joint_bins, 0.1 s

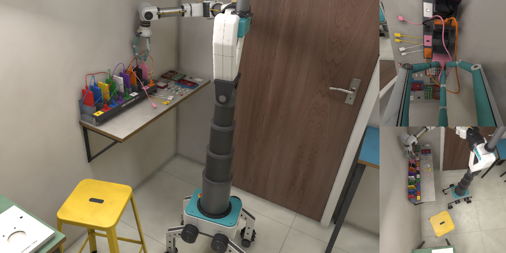R joints 77 58 -83 93 78 -82 72, 628 -401 1044, 10 -2 -99, 80 -59 9, 19, tips 0 -16 199, 13 9 198, -13 9 199. Torso joints 518. Base. Camera -279 1321 1737, 27 -81 -52, -94 -34 4

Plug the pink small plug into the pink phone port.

130 130 129 129 129 126 127 40 128 128 128 128 128 128 128 128 128 128 128 128 128
